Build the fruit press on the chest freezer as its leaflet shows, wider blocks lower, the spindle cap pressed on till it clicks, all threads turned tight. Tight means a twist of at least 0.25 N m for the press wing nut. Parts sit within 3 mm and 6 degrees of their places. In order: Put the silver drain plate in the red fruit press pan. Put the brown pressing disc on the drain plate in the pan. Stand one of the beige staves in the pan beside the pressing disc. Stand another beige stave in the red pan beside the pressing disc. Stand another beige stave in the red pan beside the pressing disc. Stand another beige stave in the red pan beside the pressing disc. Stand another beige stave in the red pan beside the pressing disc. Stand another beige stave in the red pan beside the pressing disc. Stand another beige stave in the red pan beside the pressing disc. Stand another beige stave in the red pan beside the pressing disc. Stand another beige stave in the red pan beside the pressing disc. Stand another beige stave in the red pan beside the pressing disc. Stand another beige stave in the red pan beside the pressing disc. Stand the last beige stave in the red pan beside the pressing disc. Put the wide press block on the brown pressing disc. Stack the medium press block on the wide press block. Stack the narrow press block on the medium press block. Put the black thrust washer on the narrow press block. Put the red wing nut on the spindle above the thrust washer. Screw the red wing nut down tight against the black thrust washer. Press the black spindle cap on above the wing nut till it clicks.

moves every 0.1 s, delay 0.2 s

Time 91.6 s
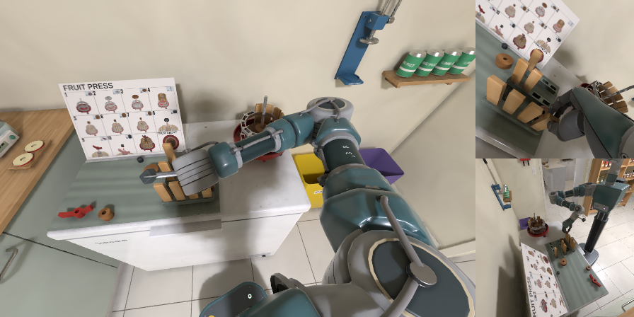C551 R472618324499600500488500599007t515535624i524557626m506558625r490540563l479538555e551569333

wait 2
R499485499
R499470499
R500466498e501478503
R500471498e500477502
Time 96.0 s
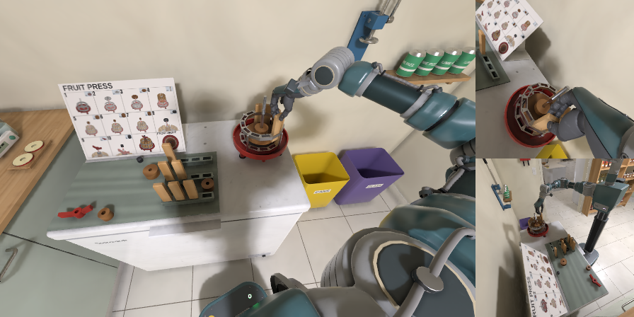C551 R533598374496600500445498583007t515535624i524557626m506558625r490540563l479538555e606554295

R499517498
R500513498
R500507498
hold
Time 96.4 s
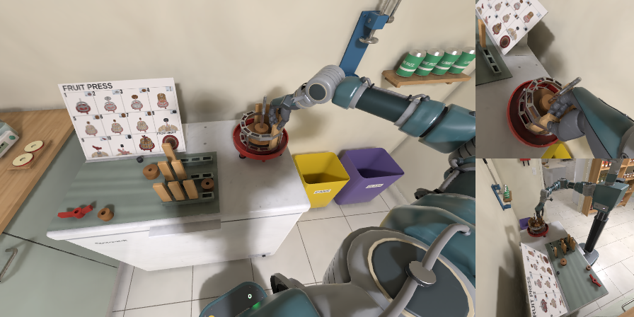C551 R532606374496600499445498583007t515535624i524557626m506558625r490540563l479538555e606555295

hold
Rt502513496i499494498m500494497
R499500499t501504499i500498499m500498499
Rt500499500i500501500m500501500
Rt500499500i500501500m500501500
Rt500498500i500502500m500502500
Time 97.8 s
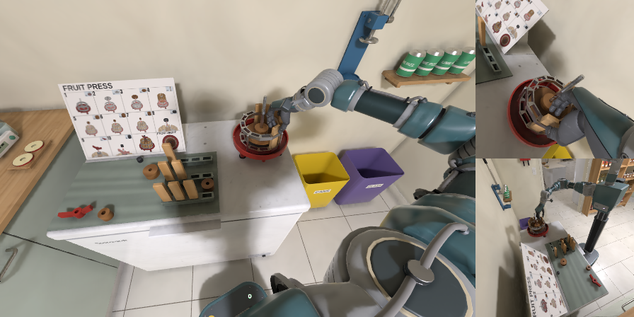C551 R532607374496600499445498583027t514526624i523568626m506568625r490540565l479539559e606555295

hold
Rt501500500
hold
R500497498
R500486498
R498473497
R489465490
R478465481500502500500
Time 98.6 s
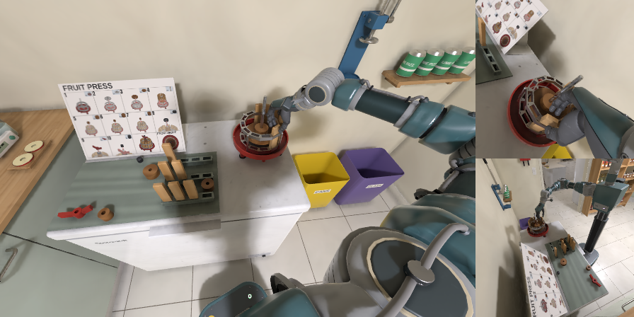C551 R533603374496600499445498583027t515525624i523568626m506568625r490540566l479539559e606555295

R462472471500505499500
R448481464500507499500
R439489463500510499500
R436495465499511499500
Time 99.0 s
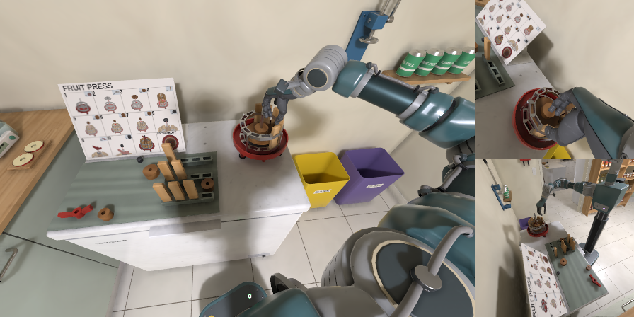C551 R521590365497600500449498586027t515525624i523568626m506568625r490540566l479539559e603555301

R434500469499512499500
R433503473500513499500
R432506476500513499500
R432510479500512499500
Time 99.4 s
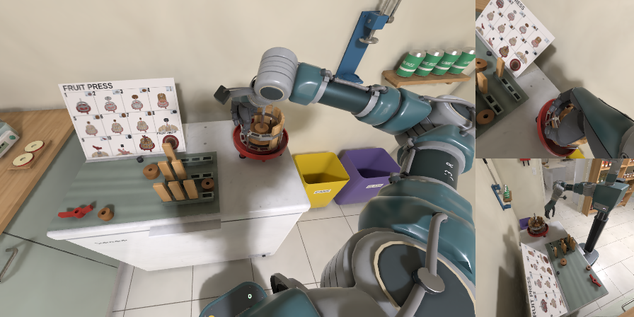C551 R494589351498600500464500593028t515525624i523568626m506568625r490540566l479539559e581558321

R432515484500511499500
R433520487500510500500e427476520
R439528492500508500500e435477511
R449532496501506500500
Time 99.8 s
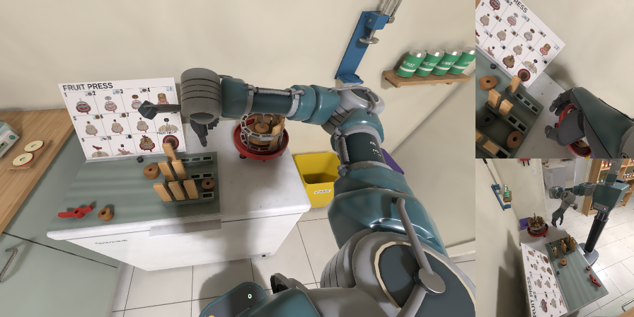C551 R466595343499600499481501598028t515525624i523568626m506568625r490540566l479539559e548557334

R468535497
R486528499
R497516500
hold
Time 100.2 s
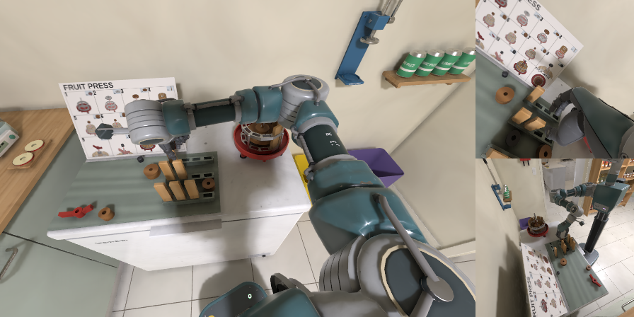C551 R448608342500600499488501599028t515525624i523568626m506568625r490540566l479539559e533560335

R499500498
hold
hold
hold
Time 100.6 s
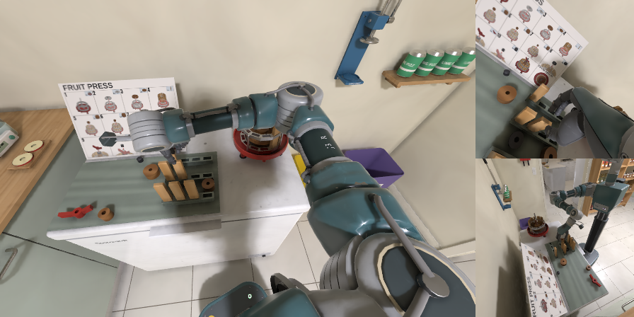C551 R447610342499600499488501599028t515525624i523568626m506568625r490540566l479539559e532561335

R500507499t500505500i500494500m500495500
R500515499
R500518499t500505500i500493500m500495500
R500515499t500504500i500493500m500495500
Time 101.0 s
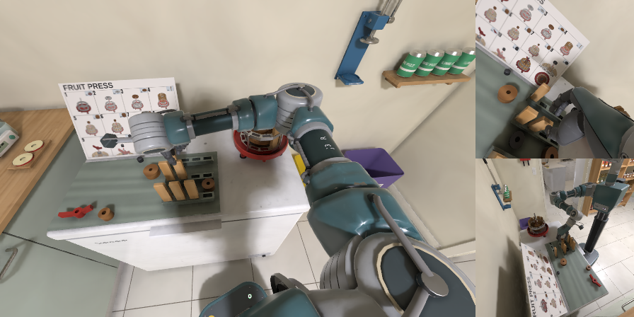C551 R447614342499600499488501599020t515529624i523564626m506565625r490540566l479539559e532563335

R500509498t500504500i500493500m500495500
Rt500504500i500493500m500495500
Rt500505500i500493499m500495500
Rt499500500i500498499m500495500
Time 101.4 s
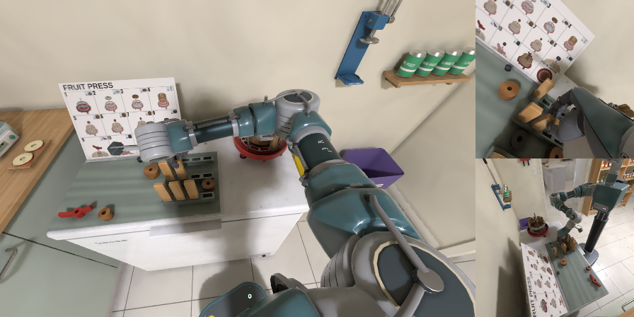C551 R447618342499600499488501599010t515533625i524557626m506559626r490540566l479539559e533565335

Rm500494500
Rt500509497i499494498m500498498
Rt502517495i498491498m500497497r500500497l500500498
Rt502523493i498489497m500495496l501500497
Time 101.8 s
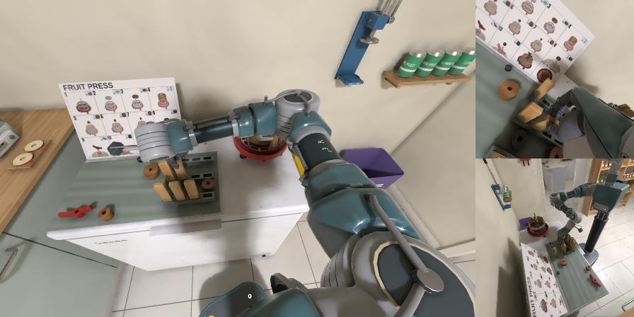C551 R447618342499600499488501599009t515531625i524555626m506555626r490540566l479539559e532565335

Rt502521493m500493496
Rt502519493i497489495m499492496l501499498
Ri497491496l501499498
hold
Ri498491497
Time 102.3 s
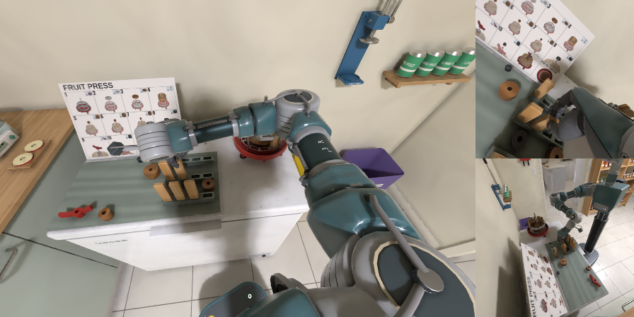C551 R447618342499600499488501599006t515534625i524555626m506557625r490540563l479539556e533565335

hold
hold
hold
hold
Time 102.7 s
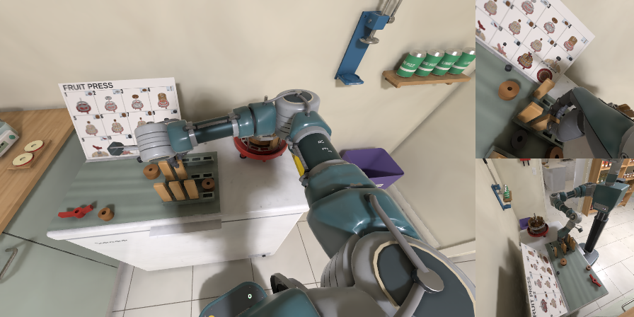C551 R447618342499600499488501599007t515534624i524556626m506557625r490540563l479538555e533565335

hold
R499485499e499489501
R499470499
R499465498
R500471498
R500483499
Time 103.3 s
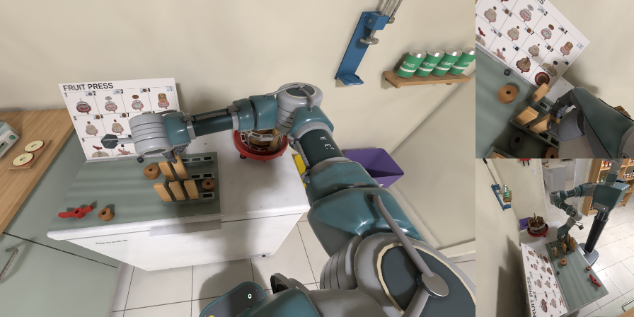C551 R447609342499600499488501599006t515534624i524556626m506557625r490540563l479538555e532560336

R500494499
hold
hold
R508495507
R519490517500499500500
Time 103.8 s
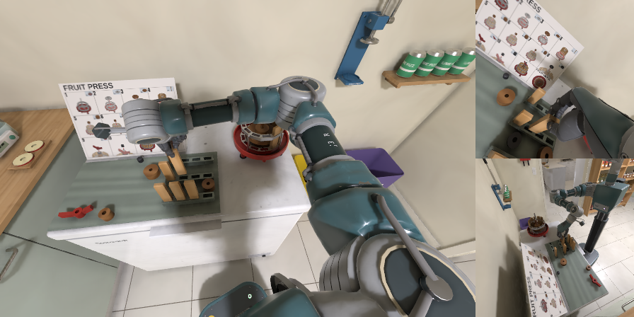C551 R447604342499600499488501599006t515534624i524556626m506557625r490540563l479538555e532558336

R532485529500496500500
R540481537501493501500e552489495
R545478542501491501500e557490491
R546478542501489501500
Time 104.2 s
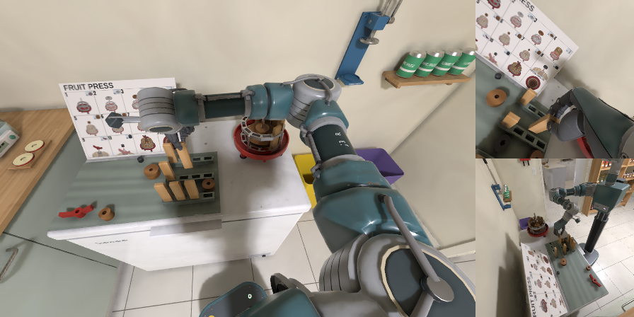C551 R457600352499600499484501599006t515534624i524556626m506557625r490540563l479538555e548555335

R545479543500487501500
R545479543500486501500e544496482
R546479543501486502500e539495482
R547479543501487502500
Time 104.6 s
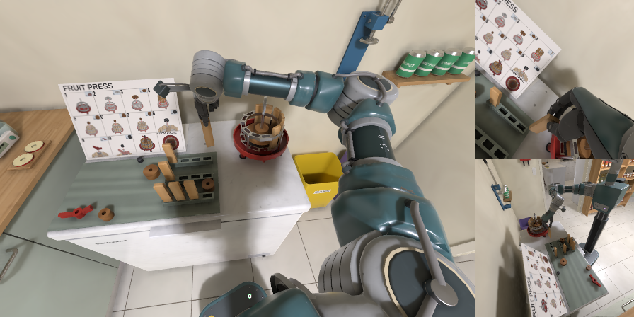C551 R476591371497600500467500594006t515534624i524556626m506557625r490540563l479538555e569553328

R547480544501488501500
R546483544501490501500
R543487541501492501500
R538493535501495500500
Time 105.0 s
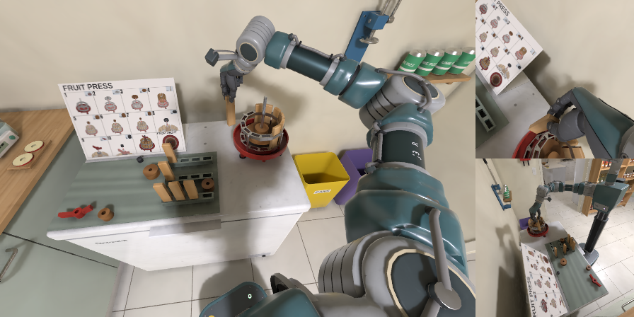C551 R496582391495600500450498587006t515534624i524556626m506557625r490540563l479538555e578552323

R526502523
R513508511
R504507503
R501502499501500500500
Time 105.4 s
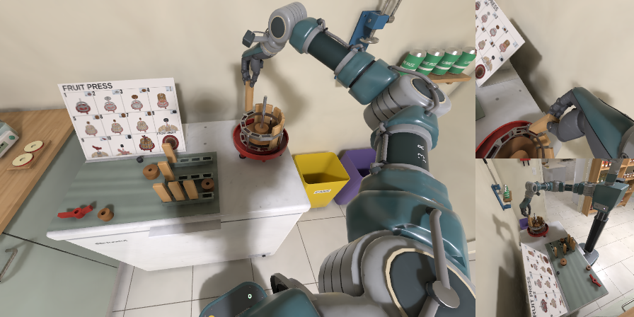C551 R509581404494600500445497583006t515534624i524556626m506557625r490540563l479538555e579553323

hold
hold
hold
hold
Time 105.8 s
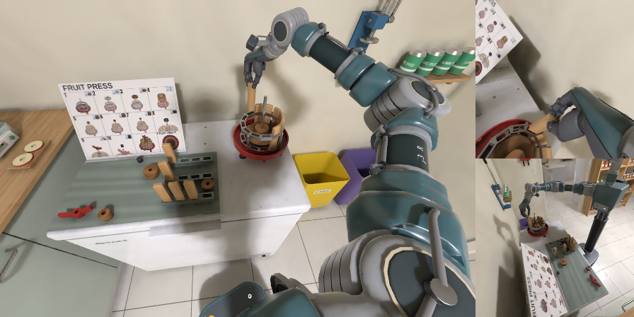C551 R510582405494600501445496583006t515534624i524556626m506557625r490540563l479538555e579553322

hold
R498500498
R498502497
R498504497e500499499
R499505498e501498499
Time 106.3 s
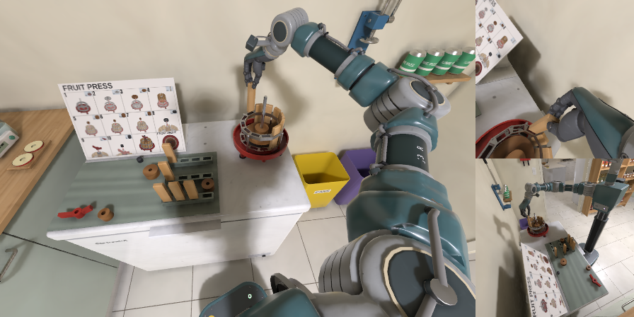C551 R510583404494600501445496583006t515534624i524556626m506557625r490540563l479538555e579554322

R500506499
R500510498
R500516498
R499522498
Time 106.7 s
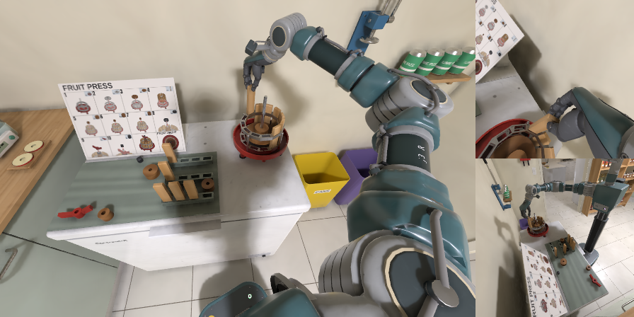C551 R510586404494600501445496583006t515534624i524556626m506557625r490540563l479538555e580554322

R500527499
R500530498
R500527498
R499522498
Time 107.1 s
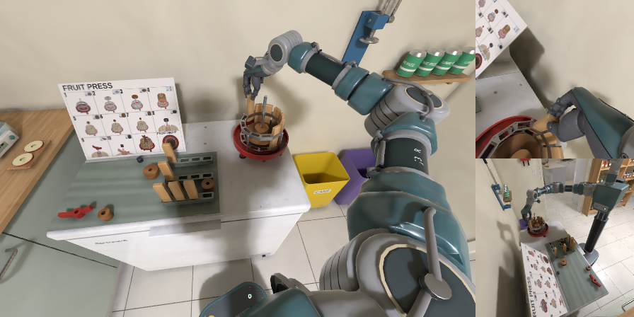C551 R510598405494600501445496583006t515534624i524556626m506557625r490540563l479538555e581557321

R500517498
R500513498
R500507498
hold
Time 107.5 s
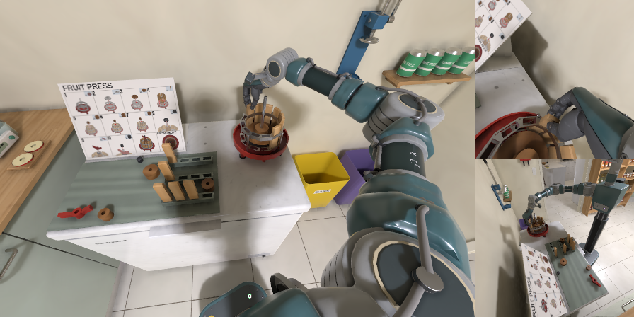C551 R510606404494600501445496583006t515534624i524556626m506557625r490540563l479538555e581560321

hold
hold
R499499499t501509497i499495498m500496498
Rt501500500i500499500m500499500
R499500499t500499500i500501500m500501500
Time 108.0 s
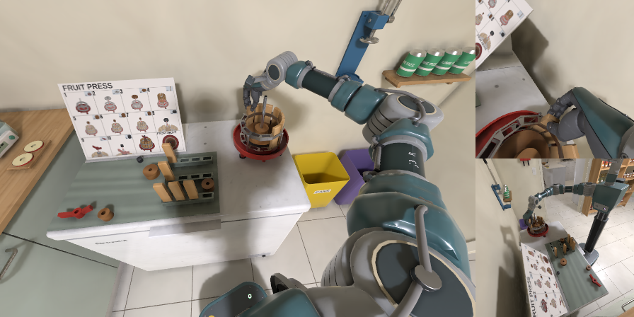C551 R510607405494600501445496583007t515534624i524556626m506557625r490540563l479538555e581560321

Rt500499500i500502500m500502500
Rt500499500i500503500m500503500
R499496498t500498500i500503500m500503500
R499487498t500492500i499511500m500508500r500500501l500500501
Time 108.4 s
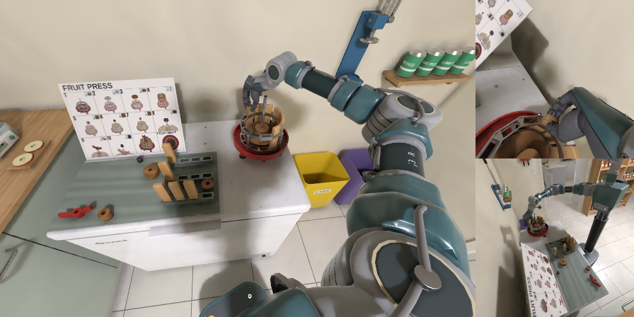C551 R510607405494600501445496583011t515532625i524558627m506559625r490540563l479538555e581560321

R499476496i499510499m500508500r500500502l500500503
R495469490t500496500
R489467482500501500500r500500502l500501503e503487499
R480471467500504499500
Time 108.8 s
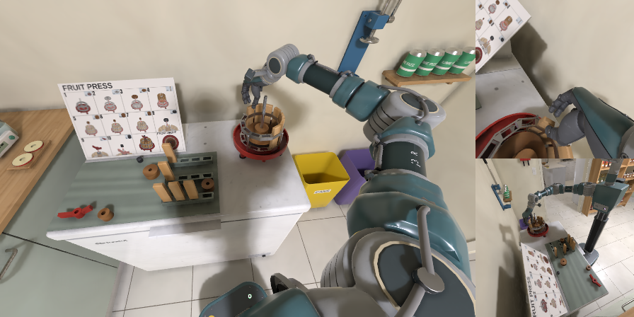C551 R509599403494600501445496583028t515525625i523568626m506567625r490540564l479538557e581558321

R471478453499506499500r500500501
R466487446499508499500i500499500
R465493444499509499500
R465497444499510499500
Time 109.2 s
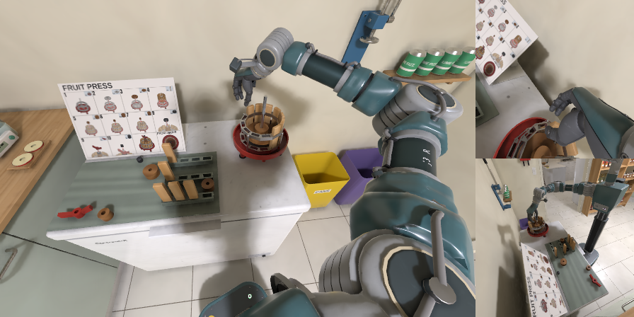C551 R499589386495600501452497588028t515525625i523569626m506568626r490540566l479539559e583554320

R464500444499511499500
R464503443499511499500e477496514
R464505443499511499500e469495517
R465509444499511498500e462496519
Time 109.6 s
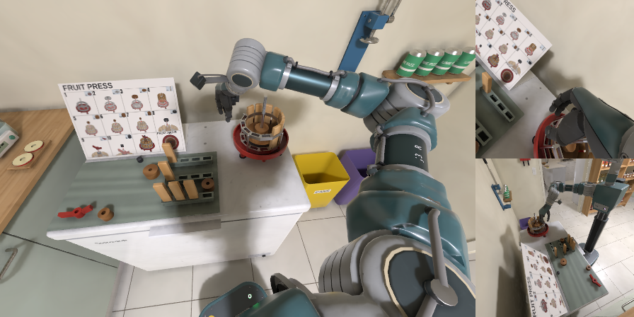C551 R484589362496600501467498594027t515525625i523568626m506568626r490540566l479539559e576553324

R465512444499510498500
R465516445499509499500
R467521447499508499500
R471528453499506499500e449512510
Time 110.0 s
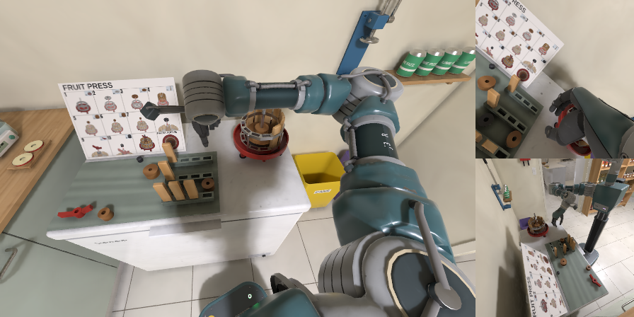C551 R470594339498600500481499598027t515525625i523568626m506568626r490540566l479539559e557553333

R477533461499504499500e457504506
R486531476e474503502
R494524489500501500500e490508501
R499513497
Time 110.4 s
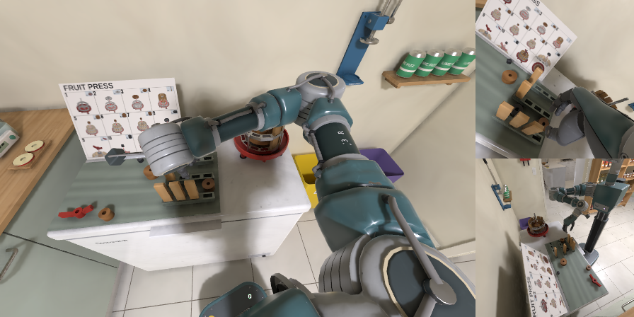C551 R461607323500600500488500599027t515525625i523568626m506568626r490540566l479539559e539556336

hold
hold
hold
R499507498t500506500i500494500m501495500
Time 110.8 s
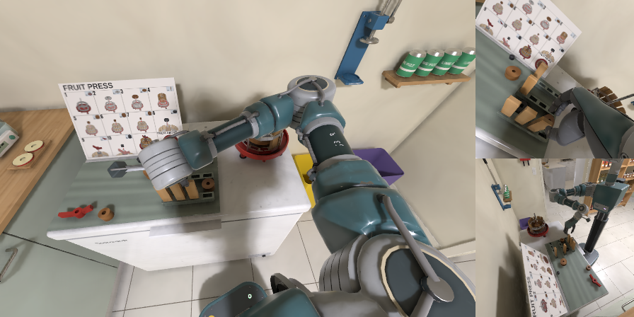C551 R461611322499600500488500599027t515525625i523568626m506568626r490540566l479539559e538558336

R499515499
R500518499t500506500i500494500m500494500
R500515499t500506500i500494500m500494500
R500509498t500505500i500494500m500494500
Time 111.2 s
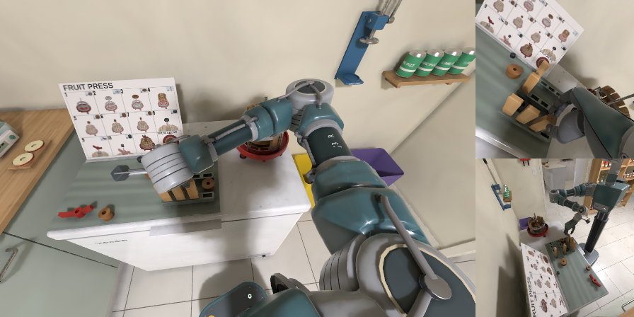C551 R461616323499600499488501599016t515531625i523562626m507563626r490540566l479539559e538561335

Rt500505500i500494500m500494500
Rt500501499i500497499m500494499
Rt501506498i500497499m500498499
Rt501514495i499495497m499496497r500501498l500500498
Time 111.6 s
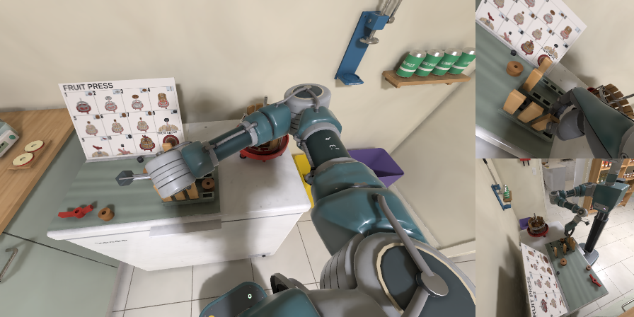C551 R461618322499600499488500599009t515533625i524557626m507557626r490540566l479539559e538562335

Rt502520493i498492497m499494496r500500497
Rt502519493m499492496l501500497
Rt502518494i498491497r500500497
Rl501499498
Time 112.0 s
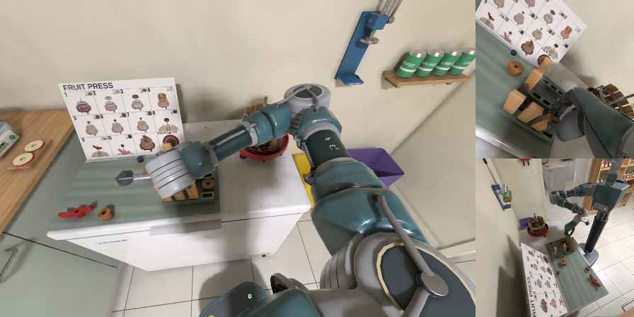C551 R461618322499600499488500599007t515535624i523557625m506557625r490540563l479539557e538562335

Rl501499498
hold
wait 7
R499485499
R499470499e501482501
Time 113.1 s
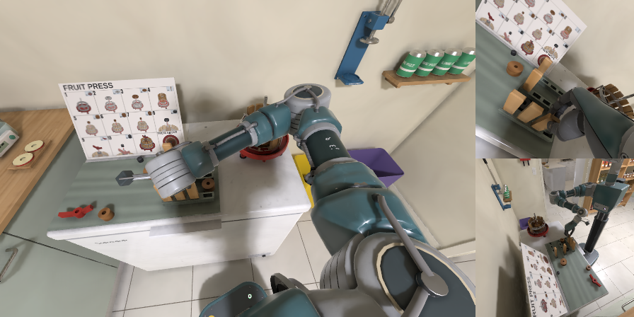C551 R461618322499600499488500599007t515535624i523557626m506557625r490540561l480538554e538562335

R499466498e500477501
R499470498
R499482498e501485500
Re501492500
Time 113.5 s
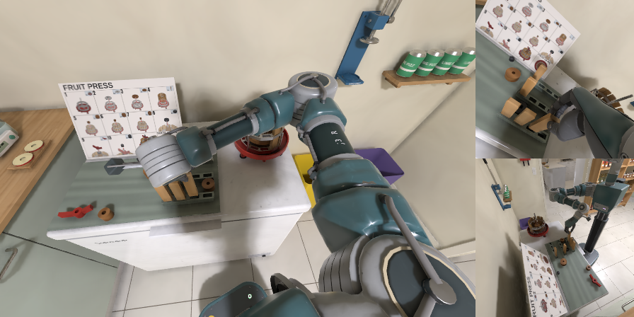C551 R460605322499600500488500599007t515535624i523557626m506557625r490540561l480538554e538554336

hold
hold
hold
hold
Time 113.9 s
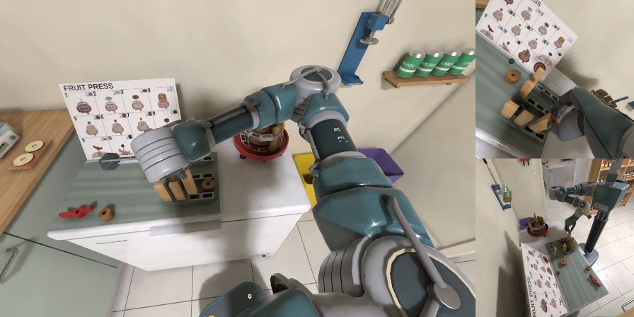C551 R460605322499600499488500599007t515535624i523557626m506557625r490540561l480538554e537553336

R510495506
R522490516
R537484526
R547480533e565489485
R552478537
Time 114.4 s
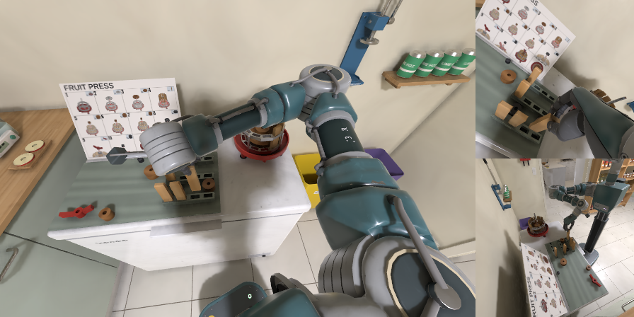C551 R467602327499600500488500599007t515536624i523557626m506557625r490540561l480538554e551551334

R553477538501501500500
R553478538
R552478538501501500500
R553479538
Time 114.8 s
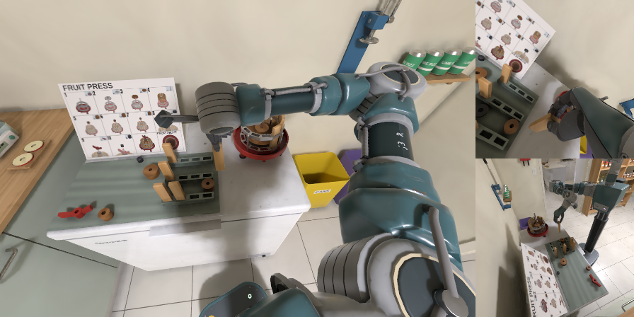C551 R489592344499600500489500599007t515536624i523557626m506558625r490540561l480538554e578549323

R553480538502500501500
R551482536
R545486532
R531495523
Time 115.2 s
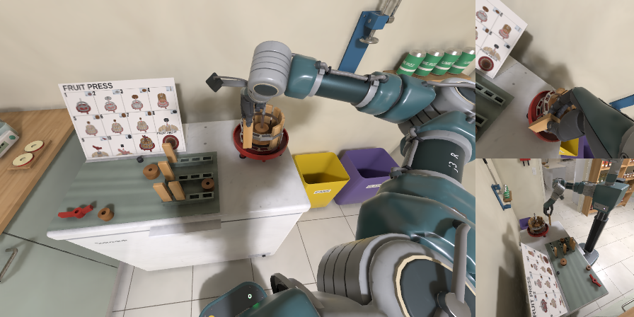C551 R511584361498600502489498599007t515536624i523557626m506558625r490540561l480538554e595550309

R517502513
R507503504
hold
hold
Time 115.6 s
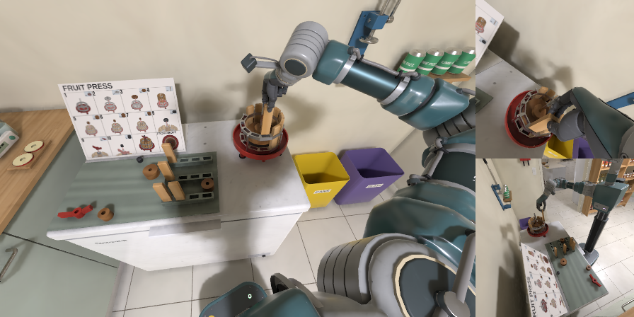C551 R523582370498600502489498599007t515536624i523557626m506558625r490540561l480538554e599552305

hold
hold
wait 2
R500501499500501500500
R500503499
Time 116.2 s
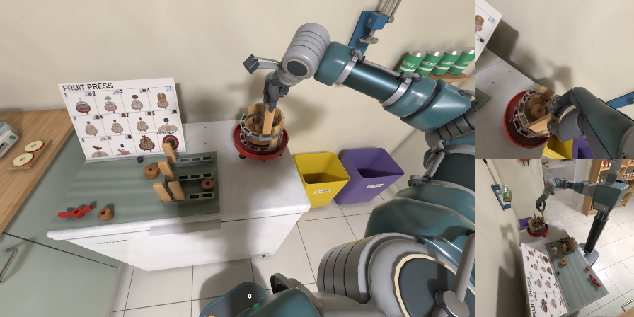C551 R523582370498600502489497599007t515536624i523557626m506558625r490540561l480538554e599552305

R500505499
R500505498
R499507498
R499510498
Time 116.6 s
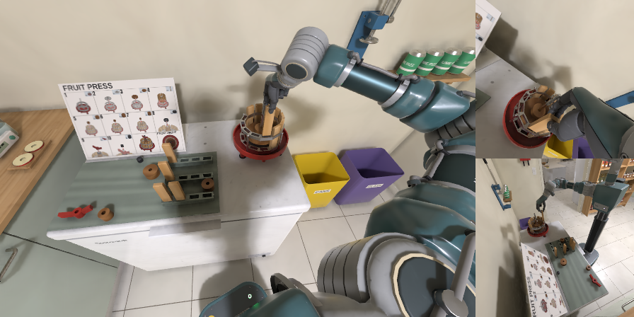C551 R524584370498600502490498599007t515536624i523557626m506558625r490540561l480538554e599552305

R499516499
R500522499
R500527499e503502496
R499530498e502502497
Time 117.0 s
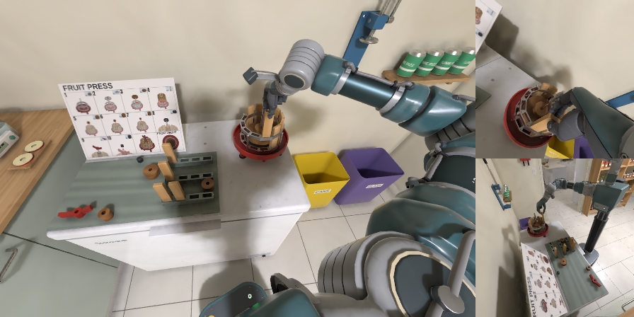C551 R524591371498600502490498599007t515536624i523557626m506558625r490540561l480538554e600553304

R499527498e501503498
R500522498e501504500
R500517498e501503500
R499513498e500502500
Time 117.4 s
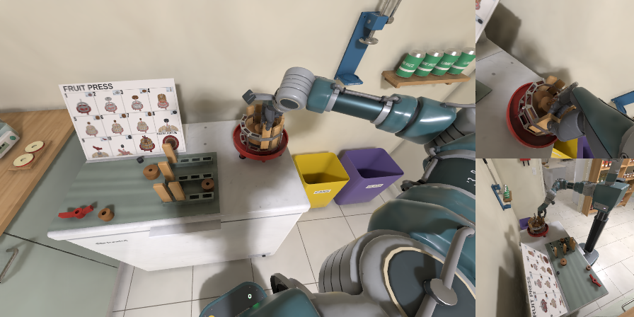C551 R523604371498600502490498599007t515536624i523557626m506558625r490540561l480538554e600555304

R499506499
hold
R500499498
hold
